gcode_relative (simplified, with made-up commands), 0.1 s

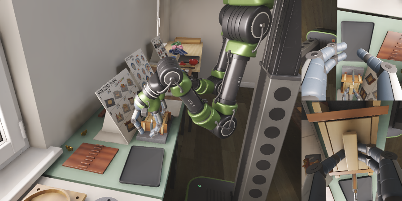R 427 52 883, -3 -1 -100, -100 -2 3, 19, tips 0 -19 145, 12 17 146, -12 17 146. L 376 421 1009, 0 0 -100, 100 6 0, 20, tips 0 19 145, 12 -18 146, -12 -18 147. Base. Camera 198 1061 1428, 23 -88 -41, -97 -25 0

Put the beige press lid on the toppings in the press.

T1 G91 G1 X0.0 Y0.0 Z0.0 A0.0 B0.0 C0.0 S22.1
T1 M100 (thumb) 0.0 -3.9 0.8
T1 M100 (index) 0.0 3.3 0.7
T1 M100 (middle) 0.0 3.9 0.8
